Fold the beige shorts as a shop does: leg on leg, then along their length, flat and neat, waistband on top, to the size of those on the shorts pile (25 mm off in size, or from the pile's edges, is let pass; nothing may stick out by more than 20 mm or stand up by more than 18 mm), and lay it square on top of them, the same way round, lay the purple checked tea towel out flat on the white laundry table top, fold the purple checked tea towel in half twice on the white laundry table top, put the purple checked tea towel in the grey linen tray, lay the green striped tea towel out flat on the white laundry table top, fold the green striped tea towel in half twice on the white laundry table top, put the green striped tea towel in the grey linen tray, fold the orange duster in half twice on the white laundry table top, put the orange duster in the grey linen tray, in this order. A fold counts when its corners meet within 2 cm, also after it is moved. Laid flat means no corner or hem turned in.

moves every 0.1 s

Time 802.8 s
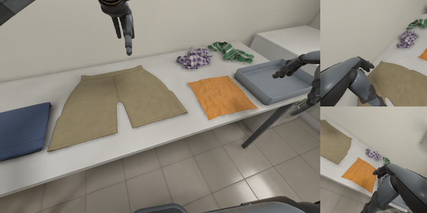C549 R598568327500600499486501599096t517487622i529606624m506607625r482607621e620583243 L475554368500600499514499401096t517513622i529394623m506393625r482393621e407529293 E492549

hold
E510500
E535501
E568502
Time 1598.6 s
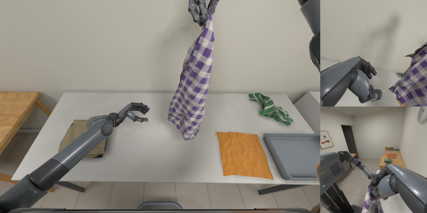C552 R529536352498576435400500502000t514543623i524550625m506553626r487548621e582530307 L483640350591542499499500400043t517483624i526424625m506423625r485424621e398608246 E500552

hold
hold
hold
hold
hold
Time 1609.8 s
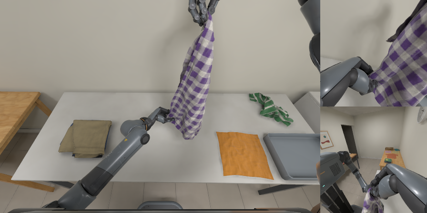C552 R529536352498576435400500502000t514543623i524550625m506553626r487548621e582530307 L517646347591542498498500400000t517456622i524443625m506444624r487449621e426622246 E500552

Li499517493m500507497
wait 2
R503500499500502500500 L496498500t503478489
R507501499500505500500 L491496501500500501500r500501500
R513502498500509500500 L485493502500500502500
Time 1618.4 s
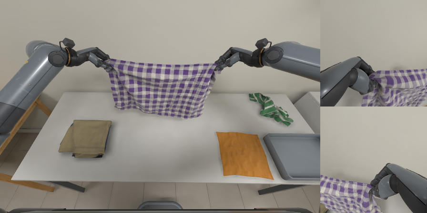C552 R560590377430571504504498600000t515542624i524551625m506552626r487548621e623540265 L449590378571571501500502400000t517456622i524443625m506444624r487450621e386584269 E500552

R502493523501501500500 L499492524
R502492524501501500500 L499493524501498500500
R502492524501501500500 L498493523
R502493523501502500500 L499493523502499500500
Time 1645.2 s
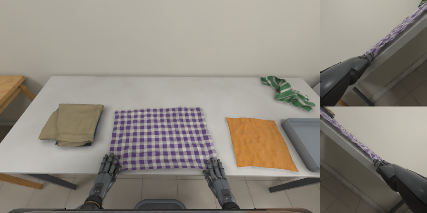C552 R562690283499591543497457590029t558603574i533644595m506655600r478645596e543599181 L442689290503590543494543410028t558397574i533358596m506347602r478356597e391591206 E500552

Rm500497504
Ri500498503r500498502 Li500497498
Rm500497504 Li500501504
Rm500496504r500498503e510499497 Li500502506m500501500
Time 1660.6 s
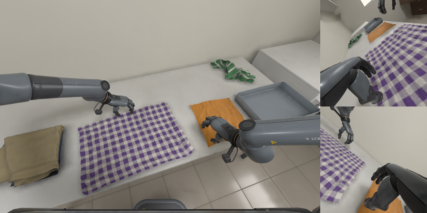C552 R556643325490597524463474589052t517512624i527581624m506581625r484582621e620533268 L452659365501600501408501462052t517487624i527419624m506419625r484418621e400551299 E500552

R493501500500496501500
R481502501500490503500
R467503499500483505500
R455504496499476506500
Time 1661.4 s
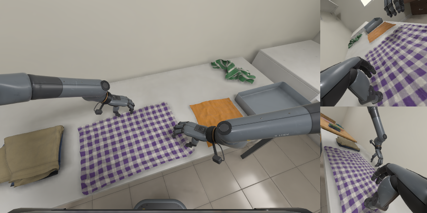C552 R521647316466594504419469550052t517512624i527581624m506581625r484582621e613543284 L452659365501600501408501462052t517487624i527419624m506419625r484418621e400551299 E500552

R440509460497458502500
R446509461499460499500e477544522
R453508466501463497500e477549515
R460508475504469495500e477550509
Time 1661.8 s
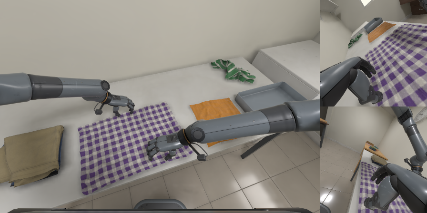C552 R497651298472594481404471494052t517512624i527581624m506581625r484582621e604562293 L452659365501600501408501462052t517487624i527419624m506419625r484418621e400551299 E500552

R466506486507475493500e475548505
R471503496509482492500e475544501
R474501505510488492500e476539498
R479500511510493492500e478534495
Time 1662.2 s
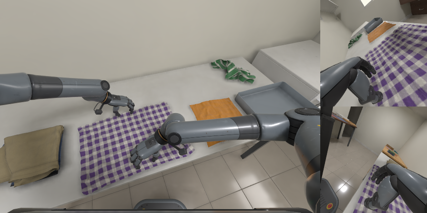C552 R485653296487598485408483465052t517512624i527581624m506581625r484582621e593581295 L452659365501600501408501462052t517487624i527419624m506419625r484418621e400551299 E500552

R483498514510497493500e481530493
R488497513508500494500e485524493
R493497511506502495500e489517494
R496498507e494510496
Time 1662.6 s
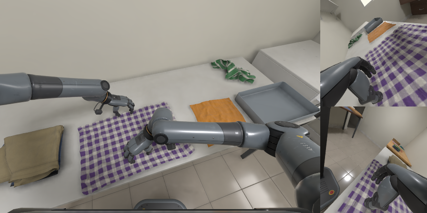C552 R478652303499600498408498461052t517512624i527581624m506581625r484582621e585592292 L452659365501600501408501462052t517487624i527419624m506419625r484418621e400551299 E500552

R499499503502501499500e497504498
R500500500501500500500
hold
R500500500
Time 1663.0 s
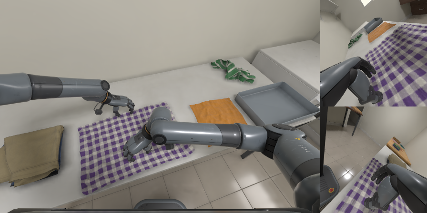C552 R478652304499600500408499462052t517512624i527581624m506581625r484582621e585593291 L452659365501600501408501462052t517487624i527419624m506419625r484418621e400551299 E500552

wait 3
R500499500
hold
hold
R500504500 L500502500
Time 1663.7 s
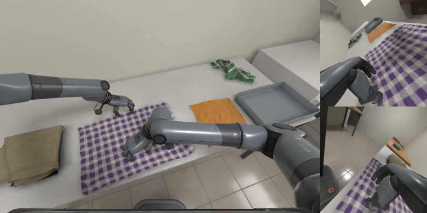C552 R478651304499600500408499462052t517512624i527581624m506581625r484582621e585593292 L452659365501600501408501462052t517487624i527419624m506419625r484418621e400551299 E500552

R500509500 L501504500
R500514499 L501507501
R500516499 L501508502
R500518500 L501510501
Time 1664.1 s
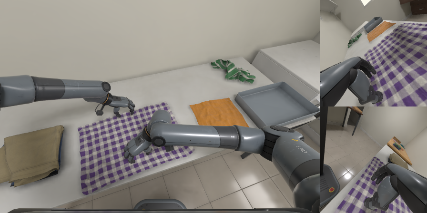C552 R478657303499600500408499462052t517512624i527581624m506581625r484582621e584595291 L452662366501600500408501461052t517487624i527419624m506419625r484418621e401554300 E500552

R500518500 L501510501
R500519500 L501510502
R500518500 L502509502500500499500
R500516500 L501508501
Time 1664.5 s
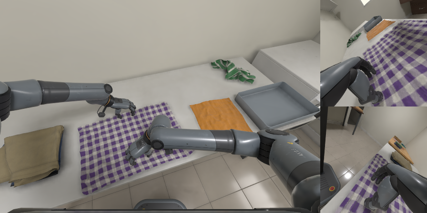C552 R478665304499600500408499462052t517512624i527581624m506581625r484582621e582597289 L453666366502600500408502462052t517487624i527419624m506419625r484419621e402558300 E500552

R500514499 L501507501
R501510499500500499500 L501506500
R501507500 L500504500
hold
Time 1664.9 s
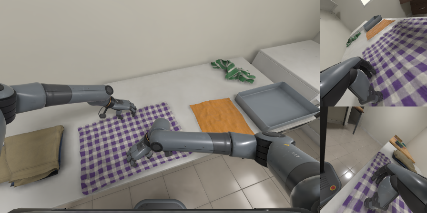C552 R478670303500600500408500462052t517512624i527581624m506581625r484582621e581599288 L453669367502600500408502462052t517487624i527419624m506419625r484419621e403561300 E500552

R500501500 L500500500
hold
hold
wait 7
R500502500 L500502500
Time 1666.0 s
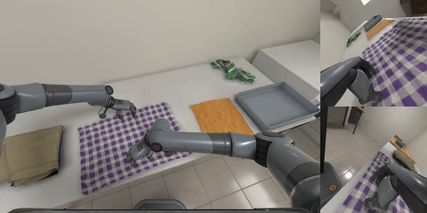C552 R478670303500600500408500462052t517512624i527581624m506581625r484582621e581599288 L453669367502600500408502461052t517487624i527419624m506419625r484419621e403561300 E500552

R500504500 L500504500
R500504500 L500505500
R500504500 L500504500
hold
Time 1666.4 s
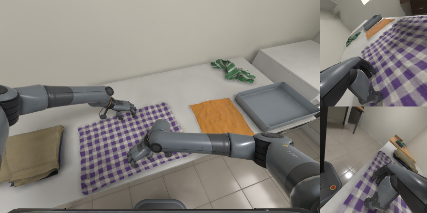C552 R478672303500600500408500462052t517512624i527581624m506581625r484582621e580600288 L453671367502600500408502461052t517487624i527419624m506419625r484419621e404563300 E500552

hold
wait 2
R500500500
R500502500 L500502500
R500503500 L500503500
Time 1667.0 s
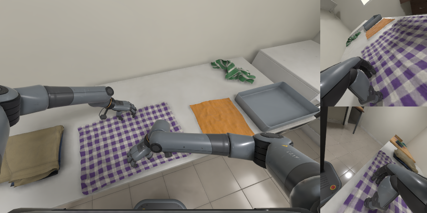C552 R478673304500600500408500462052t517512624i527581624m506581624r484582621e580600288 L453671367502600500408502462052t517487624i527419624m506419625r484419621e404563300 E500552

R500504500 L500504499
R500505500 L500504499
Rm500501500 L500504500
Rt499502500 L500504501
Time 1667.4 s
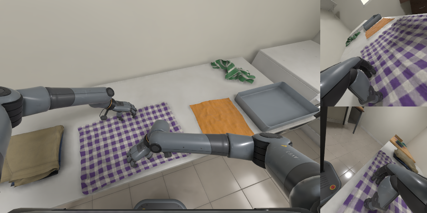C552 R477673304500600500408500462053t517511624i527581624m506580624r484582621e579600288 L453672367502600501408502462052t517488623i527419624m506419625r484419621e404564301 E500552

R501504500
Ri500500501m500502501
Rt500503500 L499504500
hold
Lt499498500
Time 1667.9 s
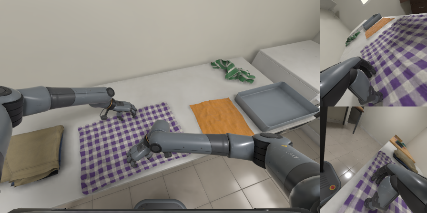C552 R477673304500600500408500462052t517512624i527581625m506581625r484582621e580600288 L453672367501600500408501461053t517488623i527419624m506419625r484419621e404564301 E500552

R501505501
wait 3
L499504500500500500500m500499500
R501504500
hold
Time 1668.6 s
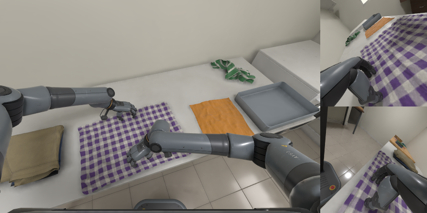C552 R477673304500600500408500462052t517513624i527581625m506581625r484582621e580600288 L453672367501600501408501461052t517488623i527419624m506419624r484419621e404564301 E500552

Ri500500499 Lt500498500
hold
Rm500501500
Li500499501
Lt500498501
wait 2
R501505501 L500505500499500501500
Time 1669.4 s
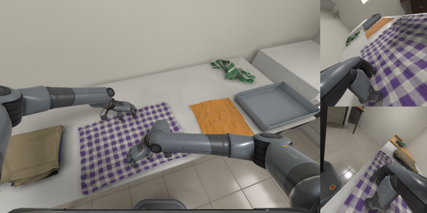C552 R478673304500600500408500462052t517513624i527581624m506581624r484582621e580600288 L453672367501600501408501461052t517487624i527419625m506418625r484419621e404564301 E500552

Ri500500501 L500504500m500501500
hold
Lt500500499i500499499
L499504500500500500500
Ri500501500
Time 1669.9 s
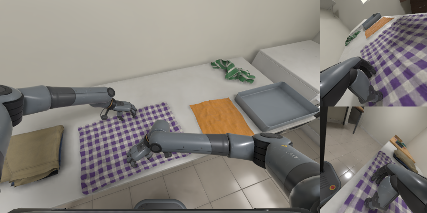C552 R477673304500600500408500461052t517513624i527580625m506582624r484582621e580600288 L453672367501600500408501461051t517487624i527419624m506419624r484419621e405564301 E500552

hold
Rt500502500i500499500m500499500r500495500 Lt500497500i500502500r500505500
R501504500t500506500i500496500m500498500r501494500 L499504500t500493500i500504500m500502500r501506500
Rt501509500i500495500 Lt500492500i500505500
Rm500498500r500497500 Lr500503500
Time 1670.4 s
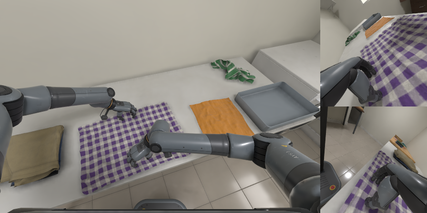C552 R477673304500600500408500462047t516516624i526578625m506580624r485576621e580600288 L453672367500600500408501461046t517484623i526422624m506420624r485424621e405564301 E500552

R501505501t501510499i500494500m500496500r500497500 Lt501491499i500505500m500503500r500503500
Rt500506499i500495499r500496500 Lt501494499m500503500r500503500
Rm500496499r500496500 Lt501494499i500504500m500504500r500503500
Ri500497500m500497500r500496500 Lt500498500m500503500r500503500
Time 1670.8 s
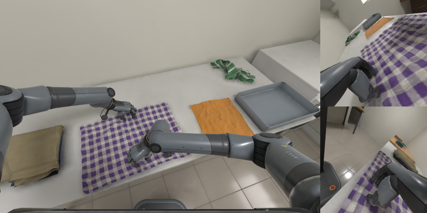C552 R477673304500600500408500461036t517523623i526574624m506577624r485573621e579600288 L453672367501600500408501461037t517477623i526425624m506423624r485427621e405564301 E500552

L499505499i500503500m500503500r500503500
Rt500498501i500500501r500501500 Lr500503500
Rr500501500 Lt500498500i500503500m500502500
Rt500503500i500498500m500499500r500498500 Lt500499500r500502500
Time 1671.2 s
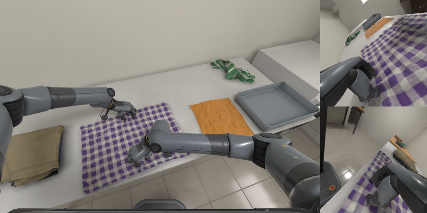C552 R477673304499600500408499462034t517523623i526572625m506574624r485571621e579600288 L454672367501600501408501461033t517476623i526427624m506426624r485430621e405564301 E500552

Rt500506499i500497499m500498499 L498504500t500495500i500504500m500503500
Rr500497500 Lt500494499i500504500r500502500
Rt501508498i500495499m500497499r500498500 L499505500t501490498i499507499m500504499
Rt501507499i500495500 Lm500504499r500503500
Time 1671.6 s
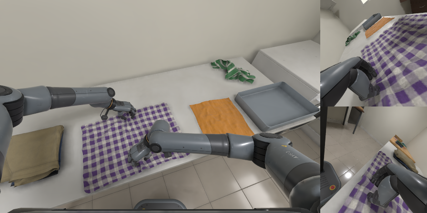C552 R477673304500600500408500462026t517528622i526570624m506572623r486568621e579600288 L454672367501600500408501461024t517470622i526431624m506429624r486432621e405564301 E500552

Rt501511498i499493499m500496500 L498504499t501494499i500505500m500504500
Rt501511498i499493499m500496500r500498500 L498504499t500498500i500503500r500503500
R502505501t500507498
Rt500501500i500498500m500498500r500496500 Lt499502501m500501500r500503500
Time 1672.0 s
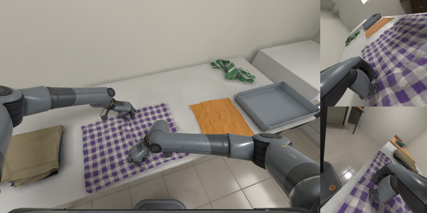C552 R477673304499600500408499462009t518540620i525562623m506568623r486566621e579600288 L454673367501600500408501461014t518465621i525435623m506433624r486435621e405564301 E500552

Rt499496502i500501501m500499501r500496500 L498505499t499503501i500500501
R502505501t499494502i500502501 Lt499504502i500499501r500502500
Rt499494502 Lt500504501m500500501
Rt500495502r500498500 Lt500503501m500501501r500502500
Rt500495502r500499500 Lr500501500
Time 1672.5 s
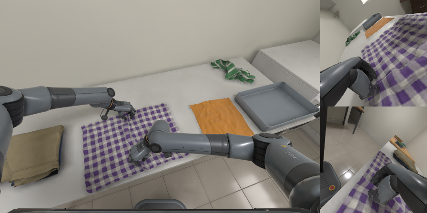C552 R477673304499600500408499462011t517536622i525562623m506566624r486562621e579600288 L454673367501600501408501461017t517468623i525436624m506434624r486439621e405564301 E500552

Rt500493502i500504502r500502500 Lt500504500i500498500m500500501r500498500
Rt499492502m500500501r500504500 L498505500t500503501i500499501r500496500
Lt500503501r500496500
Rt499496501i500503501m500501501r500500501 Lt500501500i500498500r500501500
R502505501t500502500i500501500m500501500r500496500 Lt500495499i500501499m500502499r500505500
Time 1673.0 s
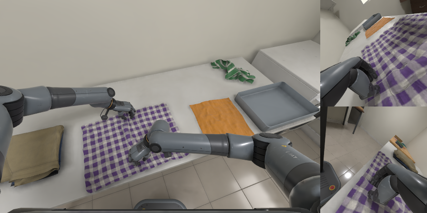C552 R477673304499600500408499461015t517533623i525563624m506566624r486565621e579600289 L453672368501600501408501461019t517470623i525436624m506434625r486435621e405564302 E500552

Rt500506499i500498500m500499500 Lt501489498i500505499m500504499
Rt501510497i500495499m500497499 Lt501484495i499508498m500505498
Rt502514495i499492498m500495499 L500504499t502478492i499511497m500507498
Rt502512496i499493498r500498500 L499504499i499510497r500501500
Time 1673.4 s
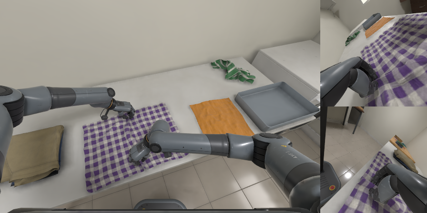C552 R477673304499600500408499462003t518542620i525559623m506564623r486561621e580600288 L453673367501600500408501461000t518457619i525441622m506439623r486440621e405564301 E500552

Rt501512496i499493498m500496499 Lm500504499r500501500
L499504500t501489496i499508498m500504499
R502505501t502514494i499490497m500496499r500498500 Lt502486494i499510497m500506499r500502500
hold
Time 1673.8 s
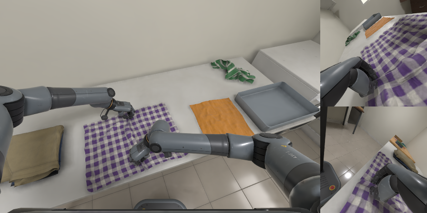C552 R477673304499600500408499462000t518544620i525559623m506560623r486559621e579600288 L453673367501600500408501461000t518457620i525441623m506440623r486441621e405565301 E500552

Rt502516493i499488496m500496499r500498500 Lt502484493i499511496m500507498r500502500
Li499512496r500502500
Ri499487496m500496499r500499500 Lt502483493
Rt503517492i499486495r500499500
R502505501r500499500 Lt502482492i499513495m500507497r500501500
Rt503518492i499486495m500495499r500498500 Lr500501500
hold
Rm500495498 L499504500
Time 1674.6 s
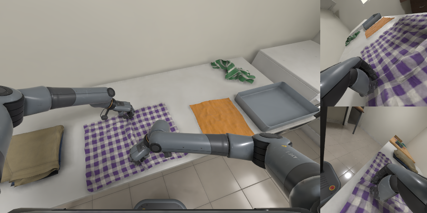C552 R477673304499600500408499462000t517545621i525558624m506558623r487555621e579600288 L453673367501600500408501461000t518457620i525441623m506441624r487445621e405564301 E500552

R502505501t503519491i499485494r500499500
hold
Rm500495498
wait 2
R502500501 L499499500
R502493501500501499500 L499492500500501500500
R501484501 L500483501500502501500
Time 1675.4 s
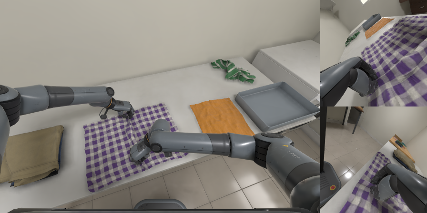C552 R478670303500600500407500462000t517545620i525558624m506558623r487555621e581600288 L453670367501600500407501462000t518457620i525441624m506441624r487445621e404563300 E500552

R501477500500501500500 L501476502
R501475500500502500500 L501473501500501500500m500507497
R501475501 L501474501499502500500e497480500
R500475502 L501474503
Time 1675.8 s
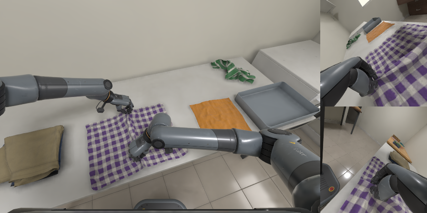C552 R478661304500600500407500464000t517546620i525558624m506558623r487555621e583597290 L453660368500600500407500464000t518457620i525441624m506441624r487445621e402555301 E500552

R501476502500501499500 L501474503
R501474503 L501474503500501500500
R500474502 L503474503
R501474502 L503474503
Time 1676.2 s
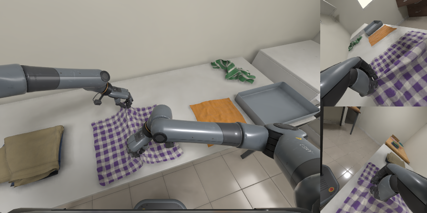C552 R478648305501600500406501465000t517546620i525558624m506558623r487555621e585593292 L454647369500600500406500465000t518457620i525441624m506441624r487445621e400547299 E500552

R501474503500501500500 L503474503e499484499
R502475502 L504475504500501500500e501483499
R502475502 L505475503
R503476502500501500500 L505476502
